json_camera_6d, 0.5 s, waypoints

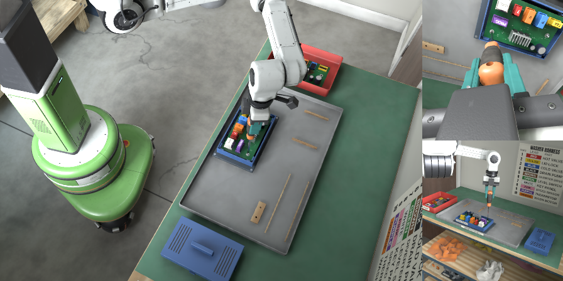R 126 -46 1164, -4 51 86, -4 -86 51, 31. Base. Camera 1187, -1 -51 -86
{"arm": {"position": [0.126, -0.046, 1.164], "rotation": [-0.998, 0.014, -0.054, -0.040, -0.861, 0.508], "gripper": 0.031}, "base": [0.000, 0.000, 0.000]}

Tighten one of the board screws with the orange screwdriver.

{"arm": {"position": [0.122, -0.049, 1.165], "rotation": [-0.374, 0.776, -0.507, -0.927, -0.319, 0.196], "gripper": 0.000}, "base": [0.000, 0.000, 0.000]}
